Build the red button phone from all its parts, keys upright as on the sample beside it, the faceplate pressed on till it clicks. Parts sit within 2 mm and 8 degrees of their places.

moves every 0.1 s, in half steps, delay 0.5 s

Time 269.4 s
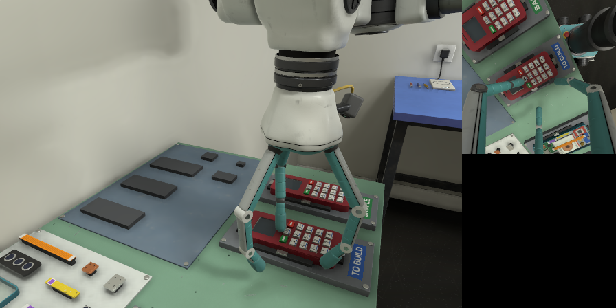C525 R519568325500600499507499400077t500456699i539523700m461523699e564498402

R508464498
R516428495t500495501i502501500m498501500
R524390491t500491499i507504500m493504500
R529372487t500488498i511506500m489507500
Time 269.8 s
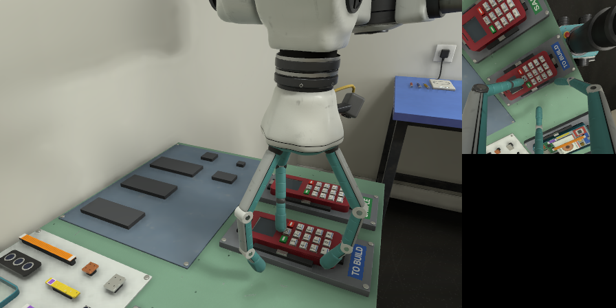C525 R519568325500600499507499400077t500455700i539523700m461523699e564498402

R529378487t500486499i514508500m486508500
R525396489t500485499i515509500m485508500
R520424491502500498500t500489500i511507500m489506500
R512448493
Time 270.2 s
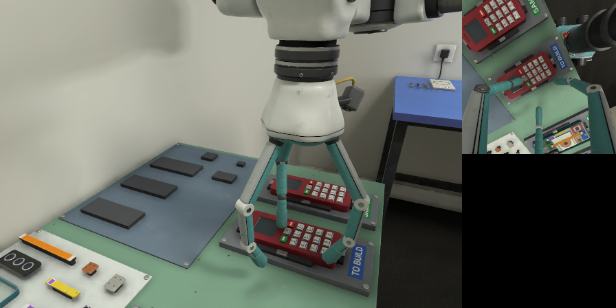C525 R520562325500600496507496400082t500451701i540523700m460523699e565495403

R506470494t500498500
Rm499501500
R502494496
hold
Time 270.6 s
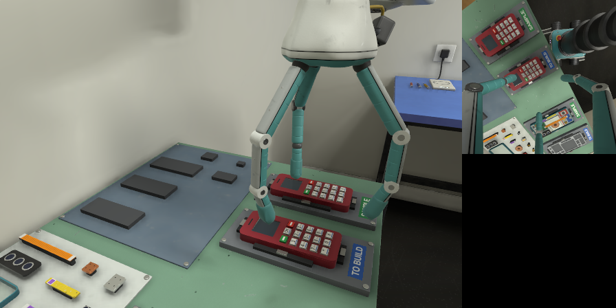C525 R525543323500600495507495400125t500431700i560535700m441534700e565485404

hold
hold
hold
hold
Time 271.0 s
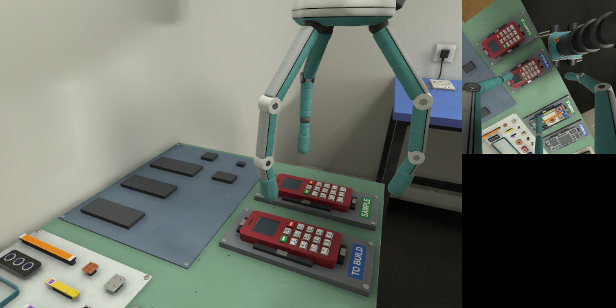C525 R526539323501600496506496400129t500429700i561536700m439535700e564483403

hold
hold
hold
hold
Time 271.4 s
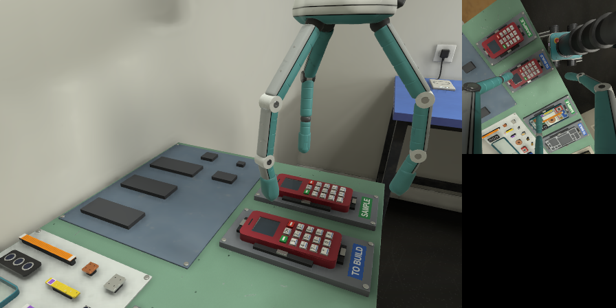C525 R526539323501600496506496400129t500429700i561536700m439536700e564483403

hold
hold
hold
hold
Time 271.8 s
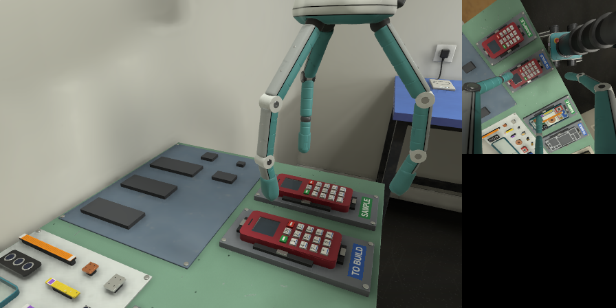C525 R526539323501600496506496400129t500429700i561536700m439536700e564483403

done
